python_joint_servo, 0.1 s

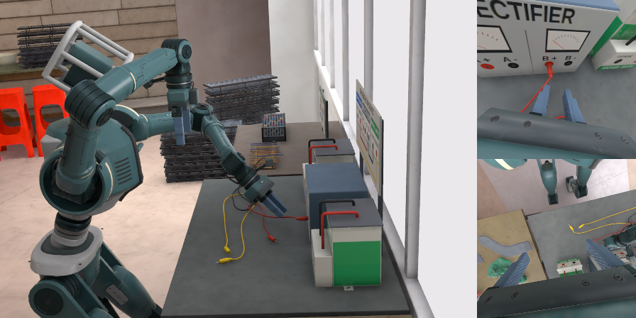R joints 154 36 -111 103 -37 100 -119, 321 -146 1215, 0 0 -100, 0 100 0, 110. L joints 88 43 -107 109 -143 49 72, 557 121 877, 68 -23 -70, -32 -95 0, 26. Torso joints 351. Base. Camera 571 -1661 1638, -7 95 -31, 100 6 -6
right.servo_j([2.691, 0.635, -1.941, 1.800, -0.652, 1.738, -2.069])
right.gripper.move(0.110)
left.servo_j([1.532, 0.752, -1.861, 1.908, -2.492, 0.863, 1.255])
left.gripper.move(0.026)
torso.move(0.351)
base.move(0.000, 0.000, 0.000)

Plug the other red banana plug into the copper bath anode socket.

left.servo_j([1.553, 0.831, -1.910, 1.979, -2.467, 0.730, 1.118])
